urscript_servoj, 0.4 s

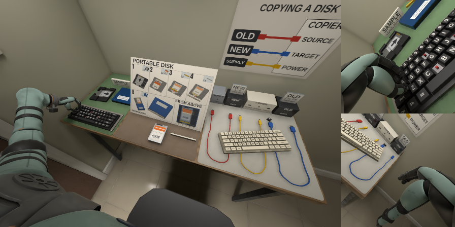R joints -45 67 55 130 100 -73 32, 299 -478 172, 0 0 -100, 100 0 0, 81, tips 13 -10 103, 18 89 104, 3 90 105. L joints 17 59 35 49 91 -86 -27, 404 708 37, 0 0 -100, -100 3 0, 12, tips 13 -25 104, 21 -50 106, 5 -50 105. Torso joints 229. Base. Head 19 43. Camera 142 27 547, 59 23 -78, 31 -95 -4
servoj([-0.7911, 1.1649, 0.9660, 2.2694, 1.7425, -1.2731, 0.5511]) # right
rq_move(0) # right
set_thumb([0.013, -0.010, 0.103]) # right
set_index([0.018, 0.089, 0.104]) # right
set_middle([0.003, 0.090, 0.105]) # right
servoj([0.3002, 1.0212, 0.6157, 0.8547, 1.5909, -1.5070, -0.4656]) # left
rq_move(217) # left
set_thumb([0.013, -0.025, 0.104]) # left
set_index([0.021, -0.050, 0.106]) # left
set_middle([0.005, -0.050, 0.105]) # left
set_torso([0.229])
set_base([0.000, 0.000, 0.0000])
set_head([0.3235, 0.7536])

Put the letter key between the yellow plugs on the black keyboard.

servoj([0.3008, 1.0212, 0.6153, 0.8550, 1.5914, -1.5080, -0.4668]) # left
rq_move(206) # left
set_thumb([0.013, -0.024, 0.104]) # left
set_index([0.021, -0.052, 0.106]) # left
set_middle([0.005, -0.052, 0.105]) # left
